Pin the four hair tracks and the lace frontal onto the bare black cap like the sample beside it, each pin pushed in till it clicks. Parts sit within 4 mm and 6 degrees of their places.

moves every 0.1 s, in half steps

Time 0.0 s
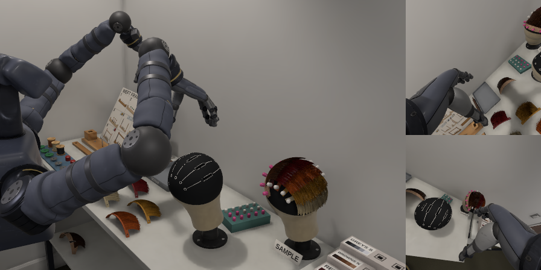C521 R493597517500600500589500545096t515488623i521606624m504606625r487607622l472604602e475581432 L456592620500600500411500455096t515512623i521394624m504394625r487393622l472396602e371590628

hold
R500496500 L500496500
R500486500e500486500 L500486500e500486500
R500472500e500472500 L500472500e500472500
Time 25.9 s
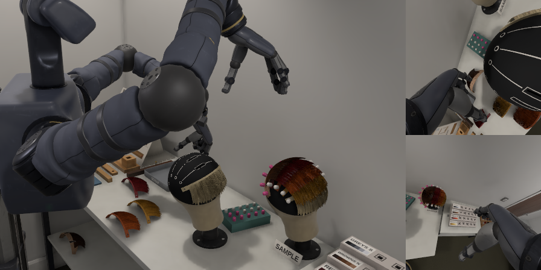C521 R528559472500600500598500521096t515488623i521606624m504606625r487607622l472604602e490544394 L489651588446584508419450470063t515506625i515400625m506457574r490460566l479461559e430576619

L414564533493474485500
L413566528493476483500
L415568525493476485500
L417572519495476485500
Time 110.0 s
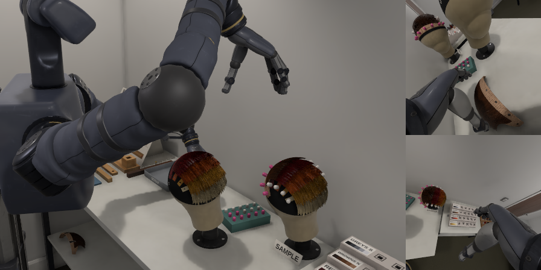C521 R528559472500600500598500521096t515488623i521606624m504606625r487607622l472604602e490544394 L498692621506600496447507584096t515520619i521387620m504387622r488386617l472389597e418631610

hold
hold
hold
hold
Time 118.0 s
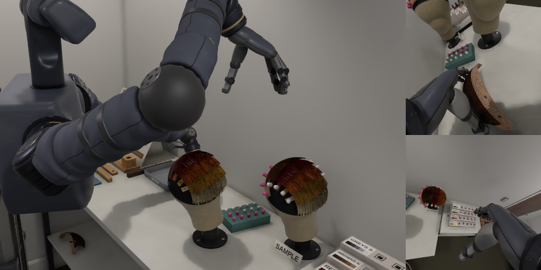C521 R528559472500600500598500521096t515488623i521606624m504606625r487607622l472604602e490544394 L499703623492600494431499572096t515524617i522379616m504382618r488388619l473393600e424634607

hold
hold
hold
hold
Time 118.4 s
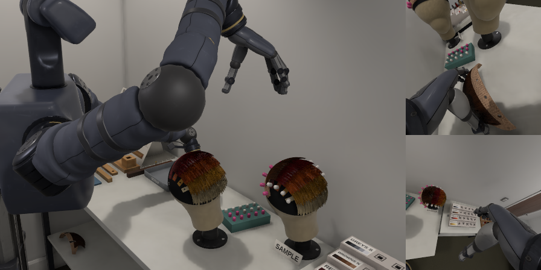C521 R528559472500600500598500521096t515488623i521606624m504606625r487607622l472604602e490544394 L499703623492600494431499572096t515524617i521379616m504382618r488388619l473393600e424634607

hold
hold
hold
hold
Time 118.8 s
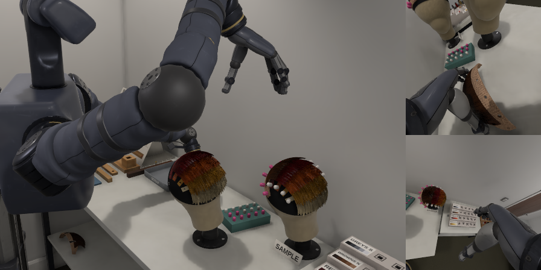C521 R528559472500600500598500521096t515488623i521606624m504606625r487607622l472604602e490544394 L499703623492600494431499572096t515524617i521379616m504382618r488388619l473393600e424634607

hold
hold
hold
Li499515506m501506502
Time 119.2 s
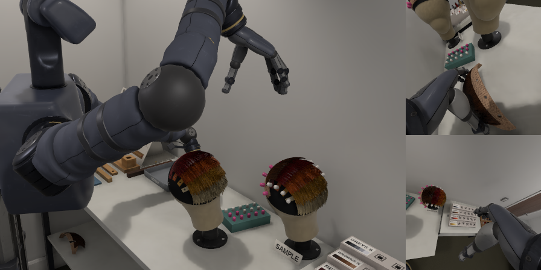C521 R528559472500600500598500521096t515488623i521606624m504606625r487607622l472604602e490544394 L499703623492600494431499572096t515524617i521379616m504382618r488388619l473393600e424634607

hold
hold
hold
hold
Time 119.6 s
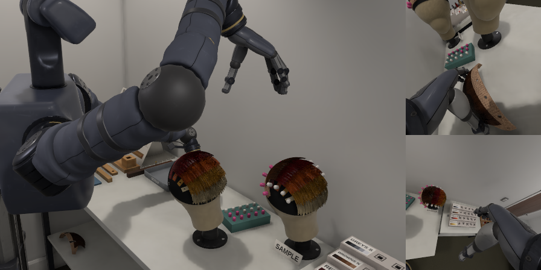C521 R528559472500600500598500521096t515488623i521606624m504606625r487607622l472604602e490544394 L499703623492600494431499572096t515524617i522380616m504382618r488388619l473393600e424634607

hold
hold
hold
Li498516507
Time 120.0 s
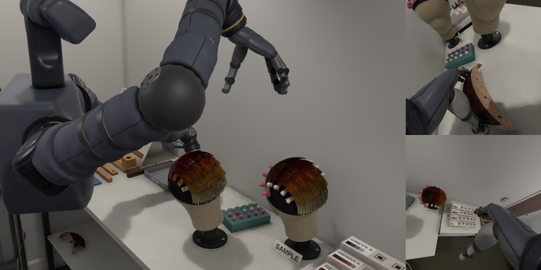C521 R528559472500600500598500521096t515488623i521606624m504606625r487607622l472604602e490544394 L499703623492600494431499572096t515524617i522380616m504382618r488388619l473392600e424634607

hold
hold
hold
hold
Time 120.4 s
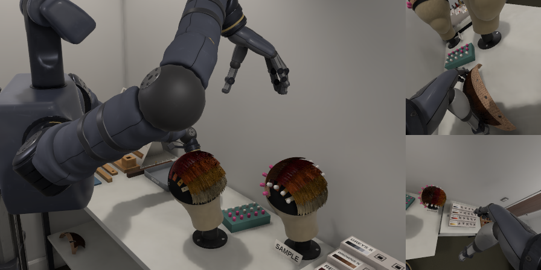C521 R528559472500600500598500521096t515488623i521606624m504606625r487607622l472604602e490544394 L499703623492600494431499572096t515524616i522380616m504383619r488388619l473392600e424634607

hold
L498496499500502500500
L496482499500506494500
L494466498502512488500
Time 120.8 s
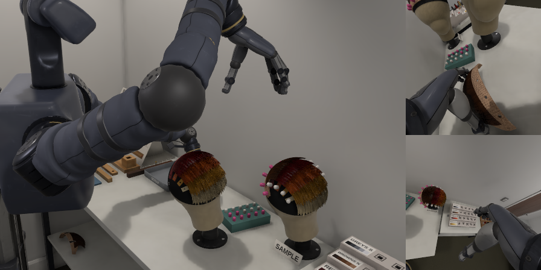C521 R528559472500600500598500521096t515488623i521606624m504606625r487607622l472604602e490544394 L499703623493600494432499573096t515524616i522380616m504383619r488388619l473392600e423634607

L487450495502518482500
L480436491502522477500
L473430486501524475500
L472428484501526475500e439470523
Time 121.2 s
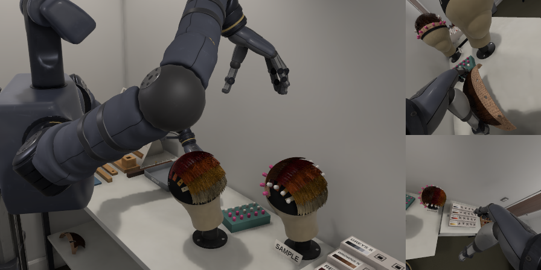C521 R528559472500600500598500521096t515488623i521606624m504606625r487607622l472604602e490544394 L495689621509599496445509583096t515524616i522380616m504383619r488388619l472392600e412631611

L473430480501526475500
L473432475501526475500
L473434473501526475500
L474436472501526473500
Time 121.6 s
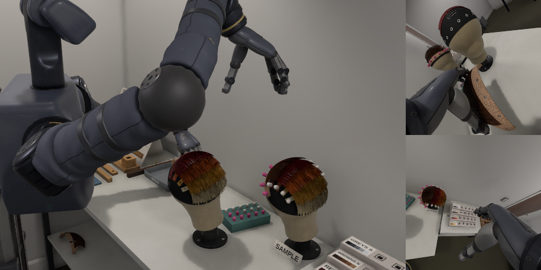C521 R528559472500600500598500521096t515488623i521606624m504606625r487607622l472604602e490544394 L490674616527596494465516592096t515524616i522380616m504383619r488388619l472392600e400624615

L475440470501526473500
L475442468501526475500
L479446465501526475500
L481448464502526475500
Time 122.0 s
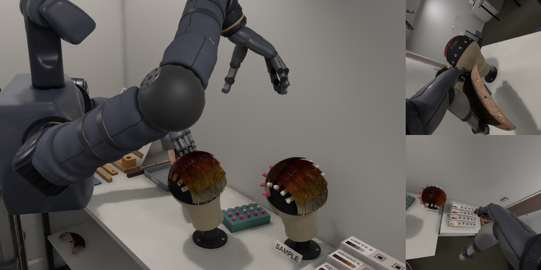C521 R528559472500600500598500521096t515488623i521606624m504606625r487607622l472604602e490544394 L486661608544589488488520597096t515524616i522380616m504383619r488388619l472392600e391621615

L483450460502526475500e477500494
L483452458501526475500e479504493
L486456457501526473500
L488460457501526473500
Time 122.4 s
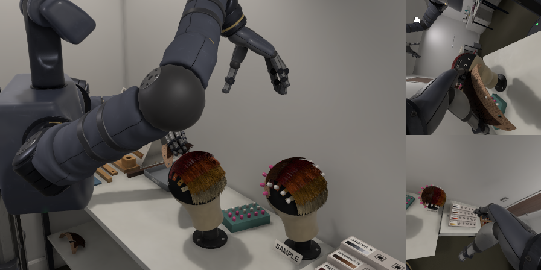C521 R528559472500600500598500521096t515488623i521606624m504606625r487607622l472604602e490544394 L483652600556581480508519598096t515524616i522380616m504383619r488388619l472392600e386622614

L491462454501526475500
L493464453502526475500
L496468452503526474500
L497470450501526473500e505512493
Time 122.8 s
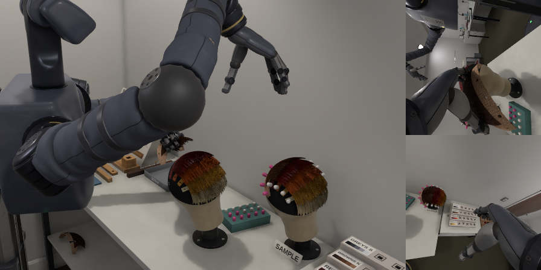C521 R528559472500600500598500521096t515488623i521606624m504606625r487607622l472604602e490544394 L481642589567567468532512594096t515524616i522380616m504383619r488388619l472392600e385626611

L499474449501526475500
L502478448501526475500
L504482446501526475500
L506484447503526474500
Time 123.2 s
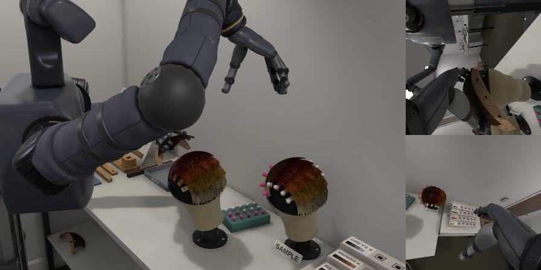C521 R528559472500600500598500521096t515488623i521606624m504606625r487607622l472604602e490544394 L481637577571554455551503586096t515524616i522380616m504383619r488388619l472392600e388629610

L510488448503526474500
L512494449501528475500e529516497
L514498450501528475500e533516497
L517502453503526474500
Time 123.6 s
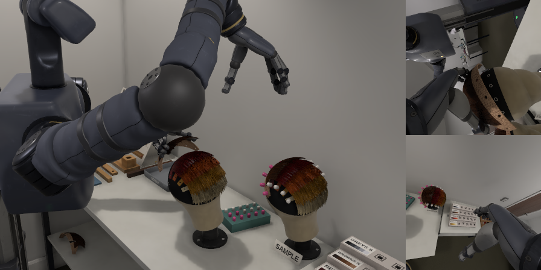C521 R528559472500600500598500521096t515488623i521606624m504606625r487607622l472604602e490544394 L484635565570541441567490573096t515524616i522380616m504383619r488388619l472392600e394633609

L518508462502522477500
L516512472500518481500
L511512483501514485500
L507508492501508490500
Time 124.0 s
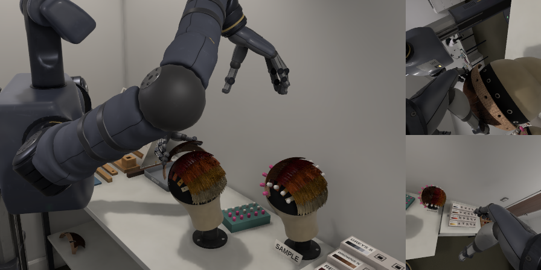C521 R528559472500600500598500521096t515488623i521606624m504606625r487607622l472604602e490544394 L487637558566531432575479563096t515524616i522380616m504383619r488388619l472392600e401638607

hold
L500502500500502500500
hold
hold
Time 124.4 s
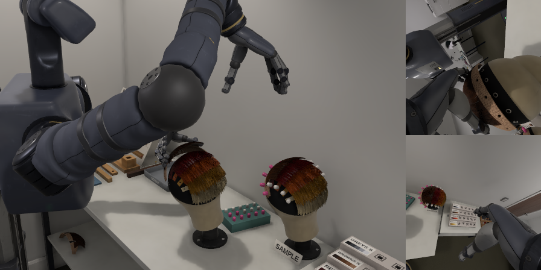C521 R528559472500600500598500521096t515488623i521606624m504606625r487607622l472604602e490544394 L487637558565530431576477561096t515524616i522380616m504383619r488388619l472392600e402638606

hold
hold
hold
hold
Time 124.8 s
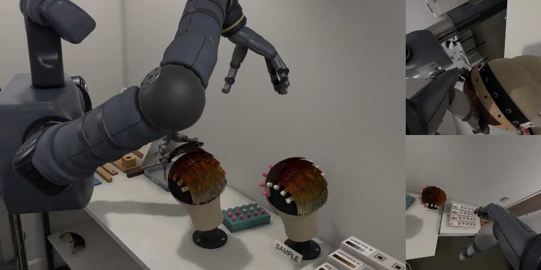C521 R528559472500600500598500521096t515488623i521606624m504606625r487607622l472604602e490544394 L487637558565530431576478562096t515524616i522380616m504383619r488388619l472392600e402638606

hold
L501502498
L501506496501498503500
L502510494
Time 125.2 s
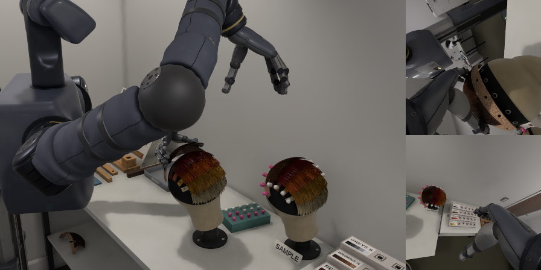C521 R528559472500600500598500521096t515488623i521606624m504606625r487607622l472604602e490544394 L488638558566531431575478562096t515524616i522380616m504383619r488388619l472392600e402638606

L504512495501500503500
L505508498
L505504498
L503502497
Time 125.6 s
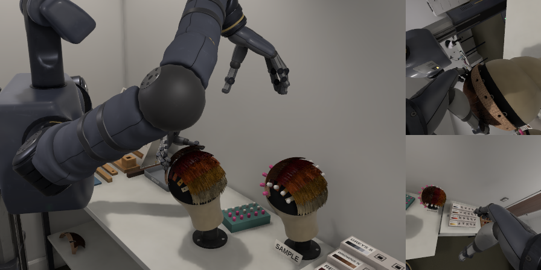C521 R528559472500600500598500521096t515488623i521606624m504606625r487607622l472604602e490544394 L489640557565532431576478562096t515524616i522380616m504383619r488388619l472392600e403639606

L503502497
hold
L503500499
L503500499
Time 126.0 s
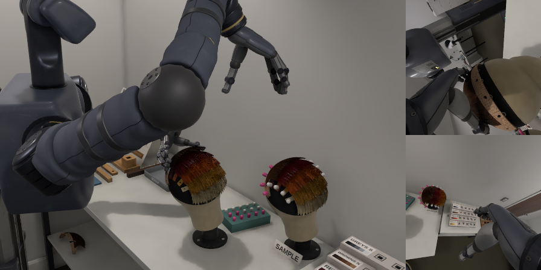C521 R528559472500600500598500521096t515488623i521606624m504606625r487607622l472604602e490544394 L489640557565532431576478562096t515524617i522380616m504384619r488388619l472392600e403639605

L503502499
L501502498
L501502498
hold
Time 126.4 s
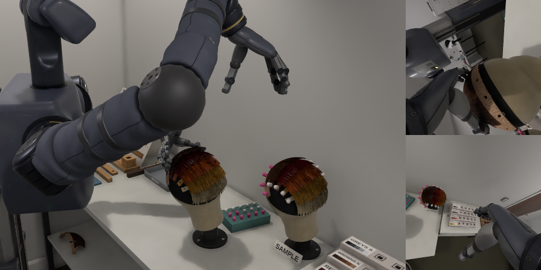C521 R528559472500600500598500521096t515488623i521606624m504606625r487607622l472604602e490544394 L489641556565532431576478562096t515524616i522380616m504384619r488388619l472392600e404639605

hold
hold
hold
hold
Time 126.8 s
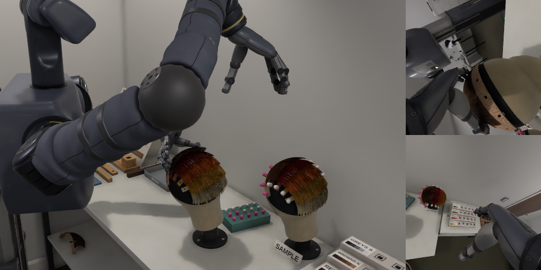C521 R528559472500600500598500521096t515488623i521606624m504606625r487607622l472604602e490544394 L489641556565532431576478562096t515524616i522380616m504384619r488388619l472392600e404639605

hold
hold
L503502499
L503506497
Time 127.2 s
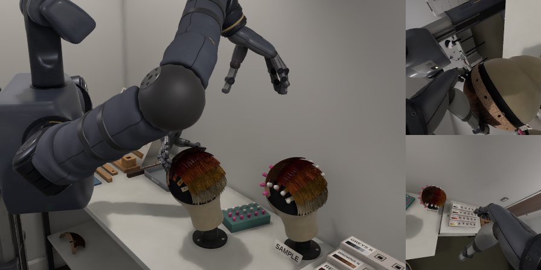C521 R528559472500600500598500521096t515488623i521606624m504606625r487607622l472604602e490544394 L490641556565532431576478562096t515524616i522380616m504384619r488388619l472392600e404640605

L504506495
L503504497t498498501i498512505m500503501
L503502499t500499500i499504502m500501500l500499500
Lt499501499i500499499m500499499r500499499
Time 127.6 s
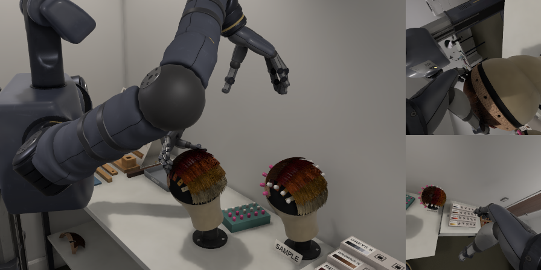C521 R528559472500600500598500521096t515488623i521606624m504606625r487607622l472604602e490544394 L490642556565532431576478562096t515524617i522380616m504383619r488388619l472392600e404640605

L501500498t502503498i500498498m500498498r500497498l500498498
Lt501504498i500498498m500497498r500496498l500497497
Lt500504497i500497497m500496497r500495497l500495497
Lt499510490i500490491m500489492r500488491l498487487
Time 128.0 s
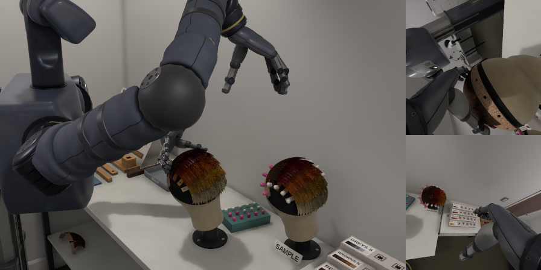C521 R528559472500600500598500521096t515488623i521606624m504606625r487607622l472604602e490544394 L490642556565532431576478562096t516528614i522376613m504380616r488384616l472388597e404640605

Li499492492m500490492l498488489
Lt500505494i499496495r500492494l498491491
Lt500501499r500494494l499496496
Li500501501
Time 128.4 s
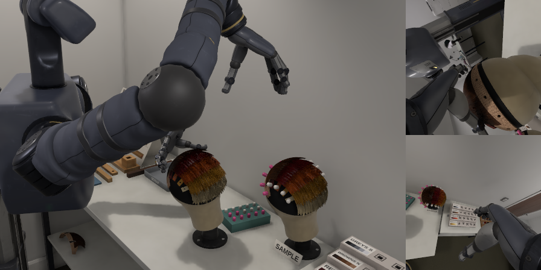C521 R528559472500600500598500521096t515488623i521606624m504606625r487607622l472604602e490544394 L490642556565532431576478562096t515536606i521369606m504370608r487372607l470376584e404640605

L494496504r500497497l500499499
L488488510
L475478521
L466470528
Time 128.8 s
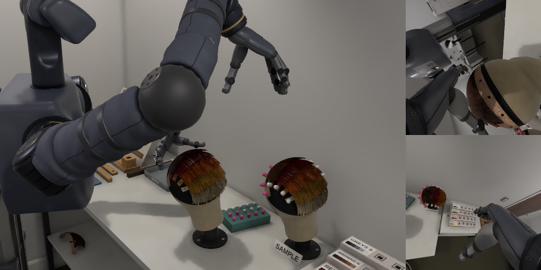C521 R528559472500600500598500521096t515488623i521606624m504606625r487607622l472604602e490544394 L488639558565532431575478562096t515536606i521370607m504370608r487369604l469375583e402638606

L461468531e464472517
L464468530
L473474522
L483484513
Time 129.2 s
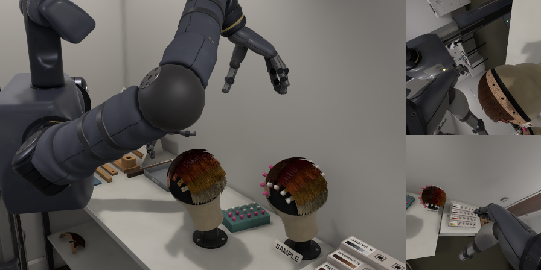C521 R528559472500600500598500521096t515488623i521606624m504606625r487607622l472604602e490544394 L480633564565532431576478562096t515536606i521370607m504370608r487369604l469375583e395634609

L494492506
hold
L500500500
hold
